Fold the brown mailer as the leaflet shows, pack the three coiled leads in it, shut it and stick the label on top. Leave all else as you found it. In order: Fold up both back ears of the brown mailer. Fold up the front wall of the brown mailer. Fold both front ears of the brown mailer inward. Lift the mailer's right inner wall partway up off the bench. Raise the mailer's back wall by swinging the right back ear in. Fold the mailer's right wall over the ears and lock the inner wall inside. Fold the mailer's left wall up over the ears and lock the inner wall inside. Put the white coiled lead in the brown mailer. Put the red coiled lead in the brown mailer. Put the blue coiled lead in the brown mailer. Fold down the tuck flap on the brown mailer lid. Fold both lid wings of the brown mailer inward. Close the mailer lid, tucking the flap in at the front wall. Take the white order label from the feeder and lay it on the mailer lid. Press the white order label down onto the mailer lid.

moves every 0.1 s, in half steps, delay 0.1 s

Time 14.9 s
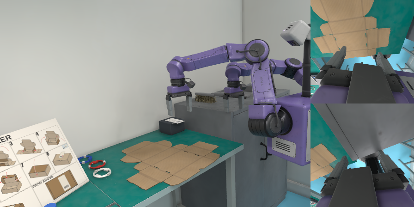C512 R604589575500600500591500542094e687538585 L524573527500600500591500542094e603510500

hold
R500496500 L500498500
R500490500e500490500 L500490500e500490500
R500480500e500480500 L500480500e500478500
R500468500e500466500 L500468500e500466500
R501458498e500458500 L501458498e500458500
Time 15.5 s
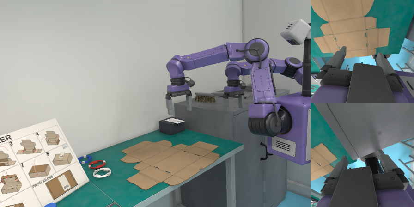C512 R604587575500600500591500542094e687535585 L524571527500600500591500542094e603506500

R500448500e501450498 L500448500e501452498
R500438500e501446498 L500438500e501450498
R500440500e501446498 L502440501e501450498
R501446498e501450498 L500446500e501450498
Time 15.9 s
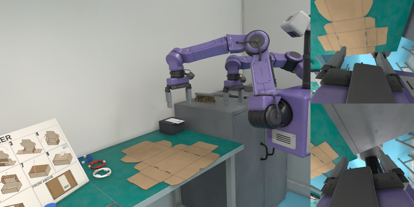C512 R604576575500600500591500542094e687526584 L524561527500600500591500542094e603497499

R501452498e500452500 L500450500e500452500
R500456500e500454500 L500454500e500452500
R499454502e500452500 L500452500e500452500
R502452501e500452500 L500452500e500452500
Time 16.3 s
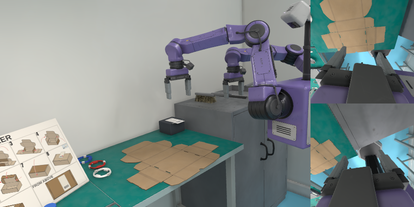C512 R604567575500600500591500542094e687517584 L524552527500600500591500542094e603488499

R500450500e500452500 L500452500e500452500
R500454500e500454500 L501454498e500452500
R500452500e500452500 L501452498e500452500
R500454500e500452500 L500452500e500452500
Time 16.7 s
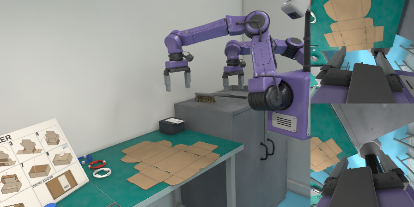C512 R604558575500600500591500542094e687508584 L524543527500600500591500542094e603480499

R500450500e500452500 L500452500e500452500
R500454500e499454502 L502454501e500452500
R500454500e502452501 L502454501e500452500
R501454498e502452501 L500452500e500452500
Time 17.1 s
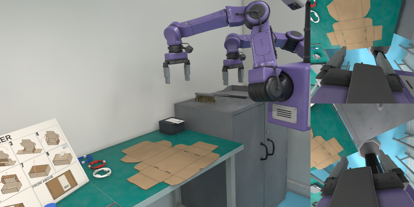C512 R604550575500600500591500542094e687499584 L524534527500600500591500542094e603471499

R502450501e500450500 L500450500e500452500
R500448500e500452500 L500450500e500452500
R500450500e500452500 L500452500e500452500
R500452500e500452500 L500452500e500452500
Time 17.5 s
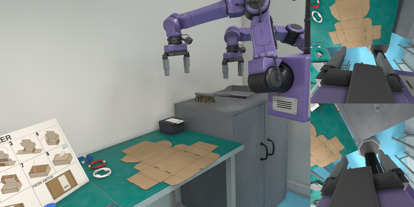C512 R604540575500600500591500542094e687490584 L524525527500600500591500542094e603462499

R500454500e500452500 L500452500e500452500
R500456500e502454501 L500454500e502452501
R501462498e501456503 L500462500e501452503
R502472501e500464504 L500472500e500460504
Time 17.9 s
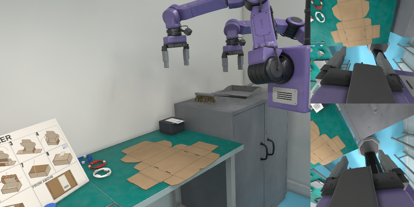C512 R604533575500600500591500542094e687483584 L524517527500600500591500542094e603455499

R502482501e501478503 L500482500e501474503
hold
hold
hold
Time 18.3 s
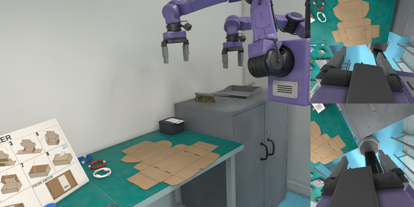C512 R604529575500600500591500542094e687479585 L524513527500600500591500542094e603450500

B500500498
B500500493
B500500485
L502500501 B500500475
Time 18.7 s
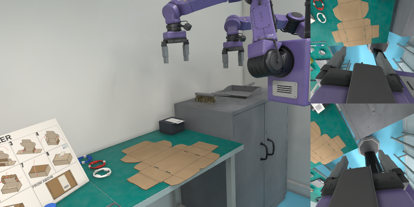C512 R605529576500600500591500541094e688479585 L524513529500600500591500541094e603450500

L503500503 B500500466
B500500458
B500500451
R502500501 L502498501 B500500444
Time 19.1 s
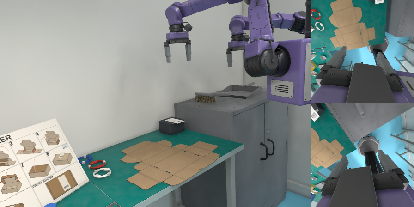C512 R616529583500600500596500530094e700479581 L530513546500600500596500529094e605450508

B500500438
B500500432
B500500427
R504498502 L502498501 B500500422
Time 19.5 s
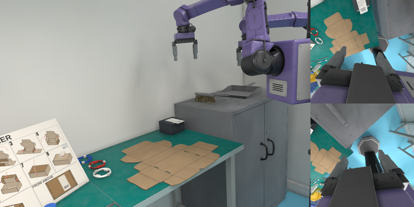C512 R635529591500600500599500510094e717479573 L544513571500600500599500510094e610450520

B500500419
R503498499 B500500417
L503500499 B500500415
B500500414
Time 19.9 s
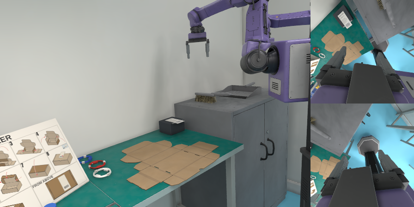C512 R661529596500600500599500486094e736479558 L567513598500600500599500486094e619450532

B500500414
B500500416
B500500418
B500500421
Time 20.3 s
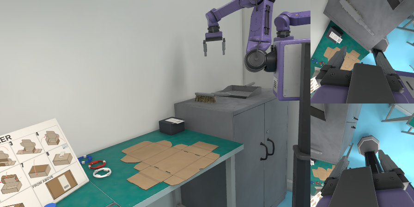C512 R687529594500600500593500462094e750479539 L597513619500600500593500462094e631450543

B500500425
B500500430
B500500436
B500500442
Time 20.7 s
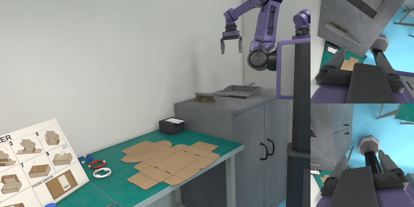C512 R708529587500600500583500444094e759479521 L626513631500600500583500444094e643450549

B500500448
R497500501 B500500456
L497500501 B500500464
L496500500 B500500473
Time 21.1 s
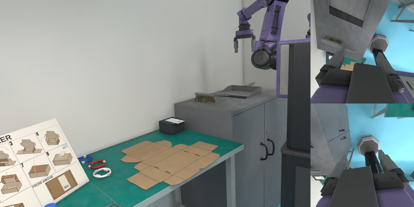C512 R720529581500600500575500433094e762479508 L645513635500600500575500433094e651450552

B500500481
B500500490
R497500501 L496500498 B498500496
B491500500
